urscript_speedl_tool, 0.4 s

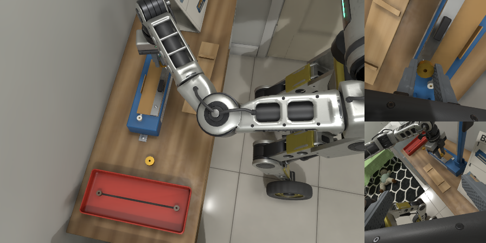R 139 441 786, -42 52 -75, -77 23 59, 110. L -101 749 499, 0 100 0, -100 0 -3, 25. Base. Camera 847, -6 92 38, 100 6 0

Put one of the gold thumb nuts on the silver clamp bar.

speedl(in_tool([0.000, 0.000, 0.000, 0.00, 0.00, 0.00]), a=5) # right
rq_move(0) # right
speedl(in_tool([-0.013, -0.007, 0.027, -0.01, 0.01, -0.07]), a=5) # left
rq_move(205) # left
set_base([0.000, 0.000, 0.000])
